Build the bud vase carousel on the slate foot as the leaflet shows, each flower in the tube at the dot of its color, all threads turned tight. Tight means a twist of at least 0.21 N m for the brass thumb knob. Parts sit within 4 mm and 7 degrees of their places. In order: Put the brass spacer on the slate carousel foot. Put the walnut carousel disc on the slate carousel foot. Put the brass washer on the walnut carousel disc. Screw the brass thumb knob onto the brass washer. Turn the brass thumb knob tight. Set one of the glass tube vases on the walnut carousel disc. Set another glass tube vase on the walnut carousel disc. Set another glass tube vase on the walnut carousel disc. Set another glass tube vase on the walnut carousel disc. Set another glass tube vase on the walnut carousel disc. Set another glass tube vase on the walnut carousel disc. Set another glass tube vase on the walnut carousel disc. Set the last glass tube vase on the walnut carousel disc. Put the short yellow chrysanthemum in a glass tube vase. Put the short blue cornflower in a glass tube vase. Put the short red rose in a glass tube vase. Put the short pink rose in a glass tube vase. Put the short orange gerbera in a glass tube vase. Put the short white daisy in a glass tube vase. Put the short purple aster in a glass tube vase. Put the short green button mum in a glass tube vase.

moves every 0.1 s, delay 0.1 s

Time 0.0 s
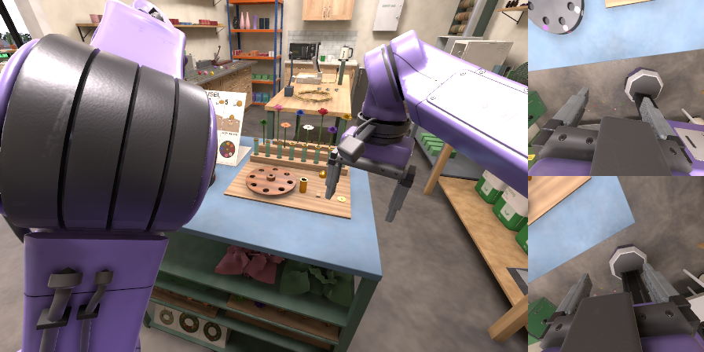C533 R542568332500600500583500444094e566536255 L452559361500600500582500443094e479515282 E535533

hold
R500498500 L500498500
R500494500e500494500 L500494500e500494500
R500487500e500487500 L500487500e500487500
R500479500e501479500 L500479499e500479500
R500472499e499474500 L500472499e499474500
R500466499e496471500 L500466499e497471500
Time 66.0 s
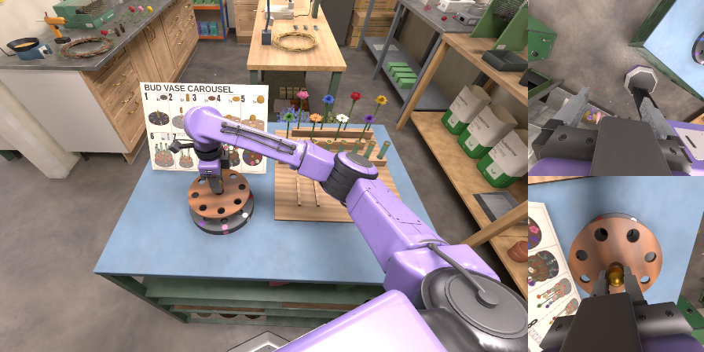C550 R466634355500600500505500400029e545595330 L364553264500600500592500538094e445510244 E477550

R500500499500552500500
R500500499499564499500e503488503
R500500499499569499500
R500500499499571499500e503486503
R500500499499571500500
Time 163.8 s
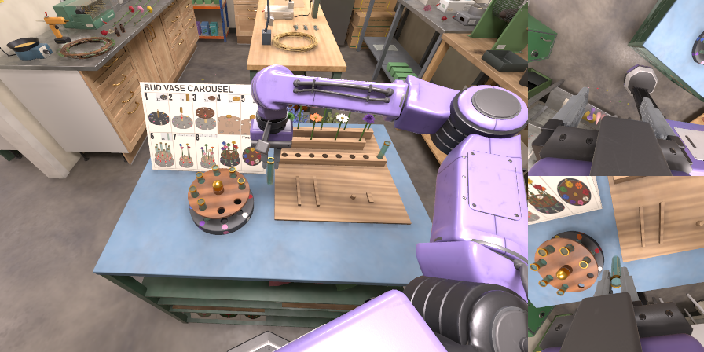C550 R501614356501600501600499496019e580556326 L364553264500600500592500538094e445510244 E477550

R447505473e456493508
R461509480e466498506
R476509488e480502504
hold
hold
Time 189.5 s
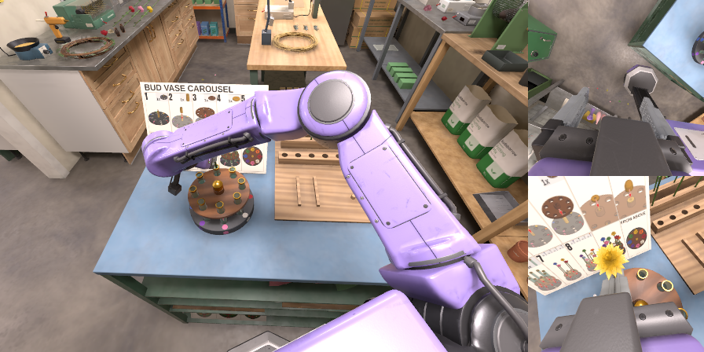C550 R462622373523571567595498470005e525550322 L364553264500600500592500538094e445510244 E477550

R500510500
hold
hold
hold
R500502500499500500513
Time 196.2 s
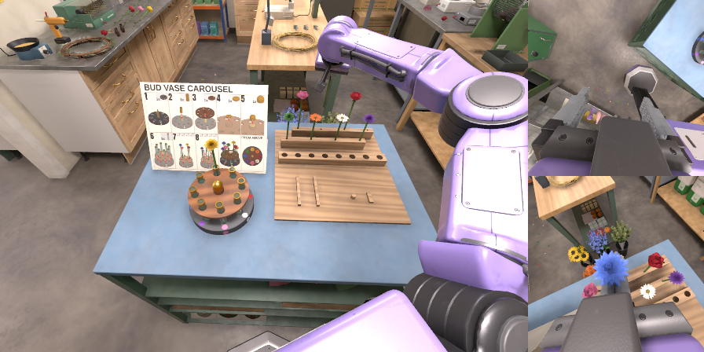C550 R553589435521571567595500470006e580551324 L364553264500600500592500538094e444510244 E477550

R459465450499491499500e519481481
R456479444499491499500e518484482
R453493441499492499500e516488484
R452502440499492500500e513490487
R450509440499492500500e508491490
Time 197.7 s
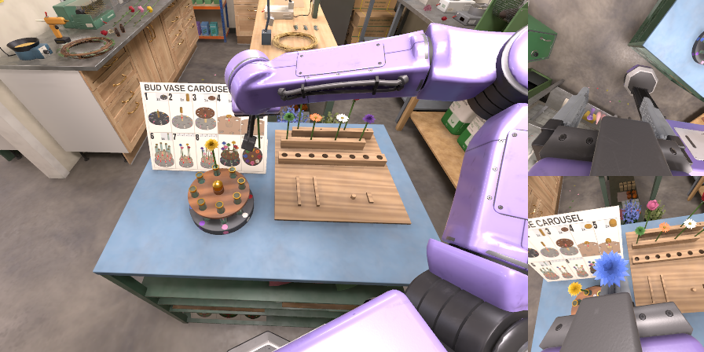C550 R493587374500572570600497503006e575533316 L364553264500600500592500538094e444510244 E477550

R432515463499492500500e444492503
R431515465499492500500e442496502
R430514466500492500500e440499500
R430514466500492500500e440503498
R432515468500492500500e442506496
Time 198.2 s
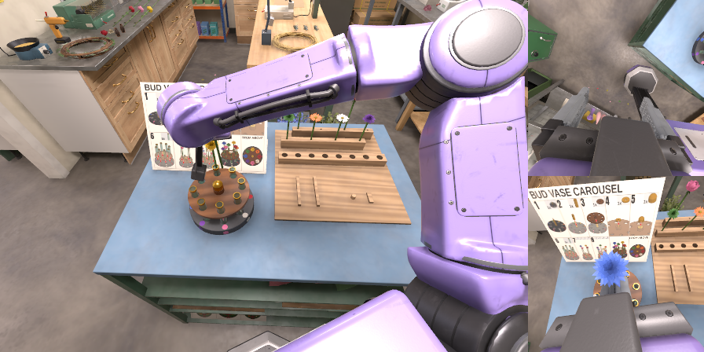C550 R466592360494572569599496514006e553529317 L364553264500600500592500538094e445510244 E477550

R444517473499493500500
R459518481500494500500
R476514489
R488508495
hold
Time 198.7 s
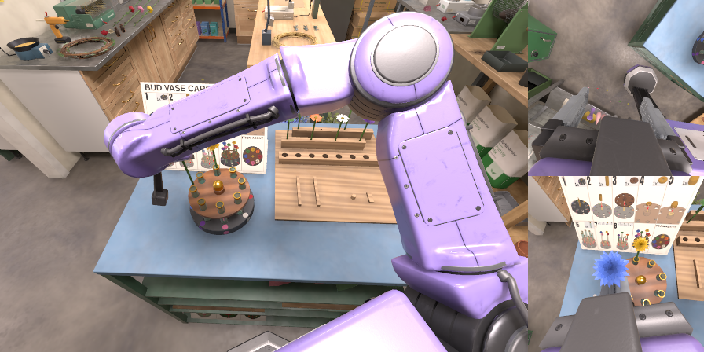C550 R448598352489572568598495521006e535532315 L364553264500600500592500538094e445510244 E477550

hold
hold
hold
hold
hold
hold
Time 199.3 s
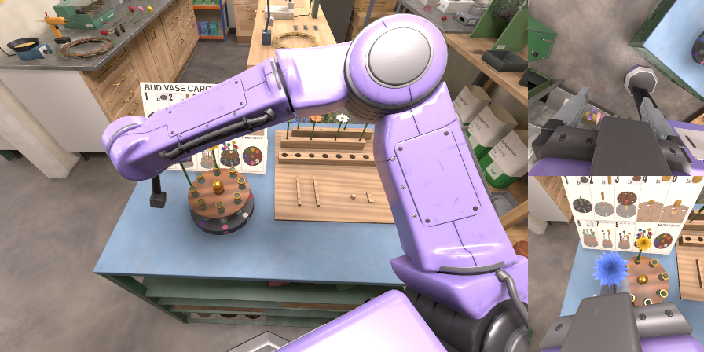C550 R447599351488572568598496522006e533532315 L364553264500600500592500538094e445510244 E477550

R501507498
R502515497501500501500
R502523497503500501500e496507503
R501528498504499502500
R501531499505499502500
R501533500505499502500
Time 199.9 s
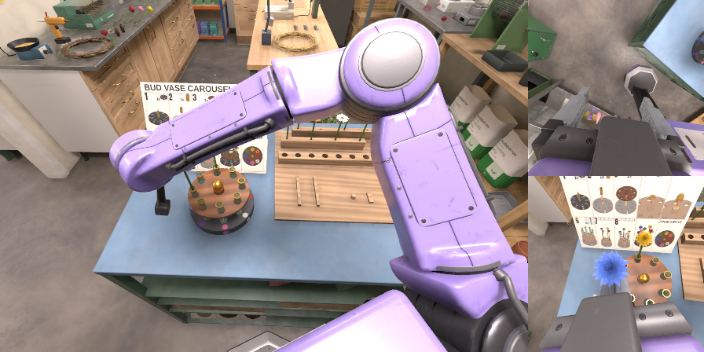C550 R448604351487571570598496522006e532534316 L364553264500600500592500538094e445510244 E477550

R501533500
R500532500e489513505
R500529500499500500500e490514506
R499526500497501499500e492514506
R499522501496501498500e493513505
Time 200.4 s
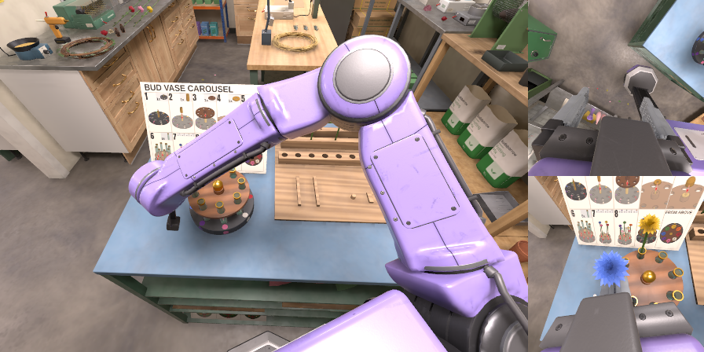C550 R448617351486568572597497522006e528538317 L364553264500600500592500538094e445510244 E477550

R499519500496500497500e494513505
R499517500497500498500
R499515499
R500510500
hold
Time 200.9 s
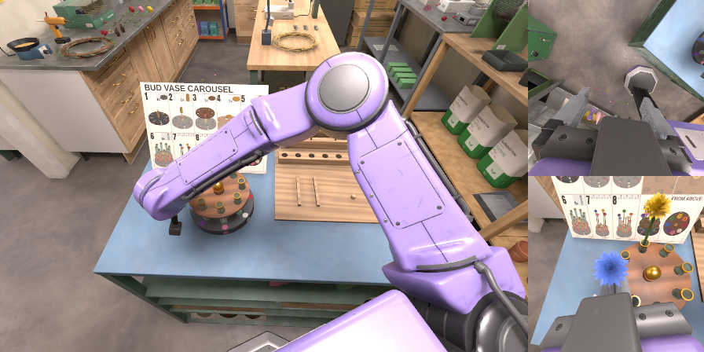C550 R447625351488571569597495522006e526543319 L364553264500600500592500538094e445510244 E477550

hold
hold
R500501500500500500513
hold
hold
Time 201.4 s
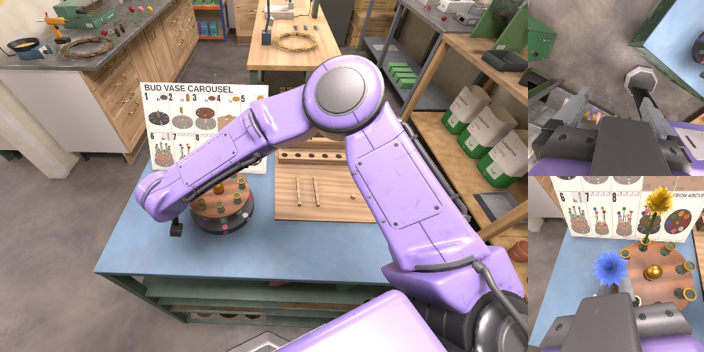C550 R447626351488571569597495522019e525543319 L364553264500600500592500538094e444510244 E477550

hold
R502497492
R506492477
R513486471500501500500
R523480477500503500500e516478493
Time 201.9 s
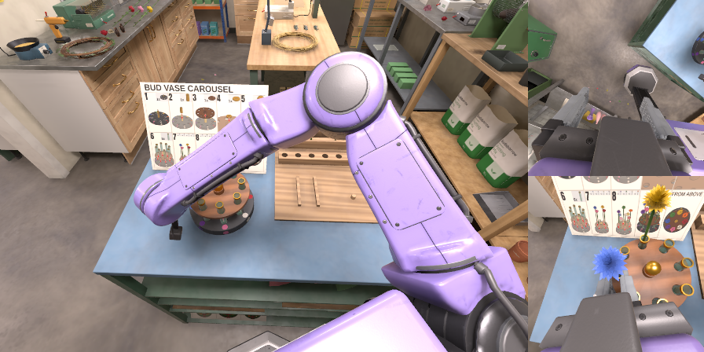C550 R448625347488571569597496522019e525542318 L364553264500600500592500538094e445510244 E477550

R536480496500505500500e528480499
R548485518500508500500e539485506
R557492534499510500500e546490509
R562496543499511500500e550495510
R563497545500511500500e552498509
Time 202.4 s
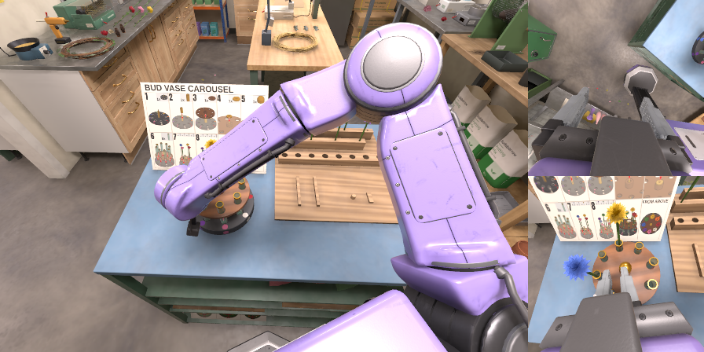C550 R464619350493571570599496514019e536535318 L364553264500600500592500538094e444510244 E477550

R564497545500511501500e552500507
R564496545500511501500e551502505
R564497546500511500500e550504503
R564497546500512500500e548507502
R564498546500512500500e546509500
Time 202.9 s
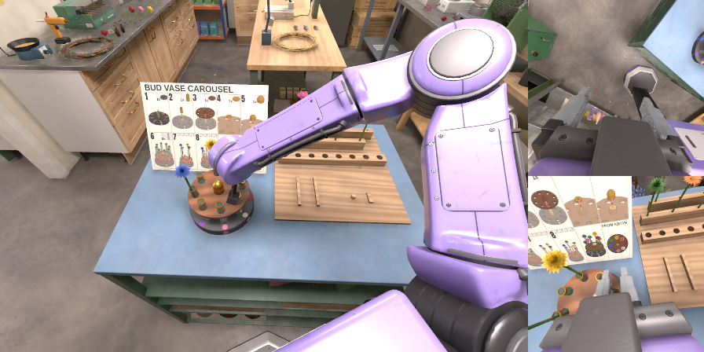C550 R489618368503571570600497499019e556535321 L364553264500600500592500538094e444510244 E477550

R564498546501512500500e545510498
R564497546501511500500e542511497
R564497546501511500500e540512496
R563497546500511501500e536513495
R563497545500511501500e532514495
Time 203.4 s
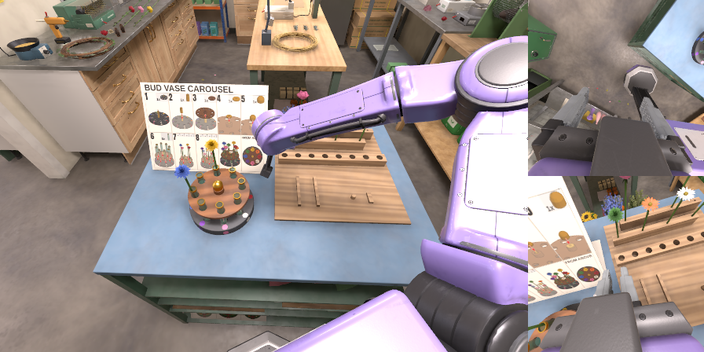C550 R513617386513571569599498484019e574539321 L364553264500600500592500538094e444510244 E477550

R563497545501511501500e529514495
R564497545501511500500e525514496
R564497545501512500500e520514497
R564497545500512500500e516514499
R563496546500511500500e512514500
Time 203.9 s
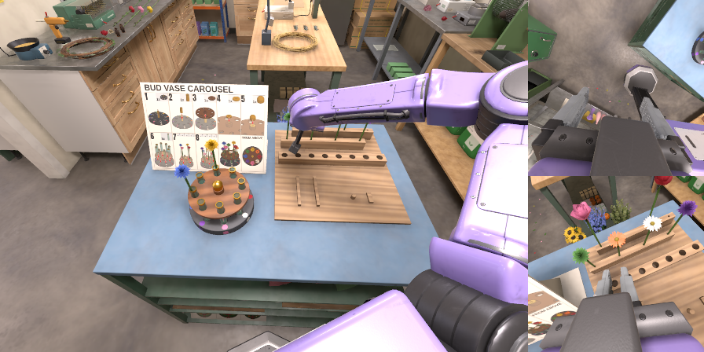C550 R538616404523571566595499469019e585544319 L364553264500600500592500538094e444510244 E477550

R563497546501511500500e508513502
R563497545501511500500e503513504
R563498545501511500500e498514507
R562502544501511501500e494516510
R554508538501510501500
